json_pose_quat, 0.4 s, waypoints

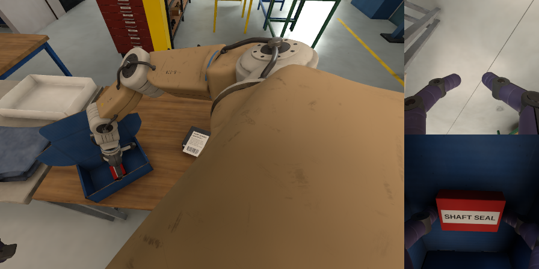R 480 -180 19, 14 22 -97, -85 53 0, 74, tips 0 -47 146, 0 43 146. L 438 136 216, 18 17 -97, -68 74 0, 24, tips 0 20 146, 0 -20 146. Base. Head -68 55. Camera 45 -68 672, 22 -53 -82, -92 -38 0
{"right": {"position": [0.480, -0.180, 0.019], "rotation": [0.115, -0.479, 0.868, 0.064], "gripper": 0.074, "thumb": [0.000, -0.047, 0.146], "index": [0.000, 0.043, 0.146]}, "left": {"position": [0.438, 0.136, 0.216], "rotation": [0.117, -0.360, 0.924, 0.045], "gripper": 0.024, "thumb": [0.000, 0.020, 0.146], "index": [0.000, -0.020, 0.146]}, "base": [0.000, 0.000, 0.000], "head": [-1.179, 0.955]}

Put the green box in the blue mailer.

{"right": {"position": [0.479, -0.181, 0.044], "thumb": [0.000, -0.046, 0.146], "index": [0.000, 0.045, 0.146]}, "left": {"gripper": 0.025}, "head": [-1.177, 0.955]}
